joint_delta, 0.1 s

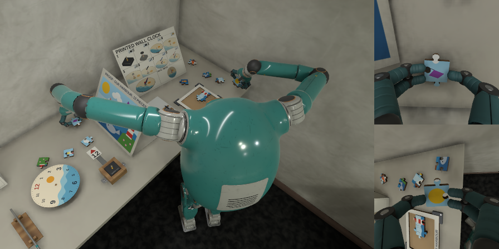R joints 66 72 -63 120 -127 71 32, 501 -249 105, 49 0 -87, -69 -60 -39, 37, tips 0 -27 130, 12 27 131, -12 27 131. L joints 62 84 -88 47 123 -64 -87, 394 688 19, 1 -2 -100, -57 82 -3, 37, tips 0 28 129, 12 -27 131, -12 -27 130. Torso joints 475. Base. Camera -486 329 1077, 58 -17 -80, -20 -98 7

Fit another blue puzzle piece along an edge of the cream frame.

R500500500500500500500485t500506497i500496499m500495498 L510513502513493491507485t500495498i500505499m500504499 B500500500
